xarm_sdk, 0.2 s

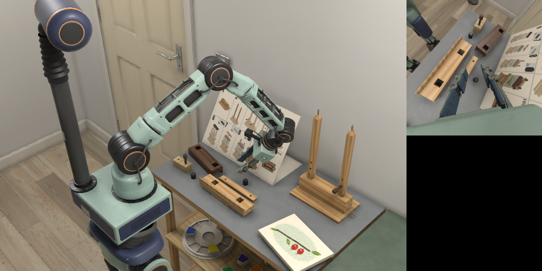R 491 -45 126, -14 59 -79, 71 62 34, 40. Base. Camera -599 -1084 1350, 53 61 -58, 74 -68 -4
arm.set_servo_cartesian([490.9, -45.1, 125.7, 156.8, -30.3, 143.2])
arm.set_gripper_position(249)
base.move(0.0, 0.0, 0.0)

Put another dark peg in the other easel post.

arm.set_servo_cartesian([480.4, -2.9, 122.7, 159.7, -38.7, 140.1])
base.move(-0.2, -0.1, 0.0)
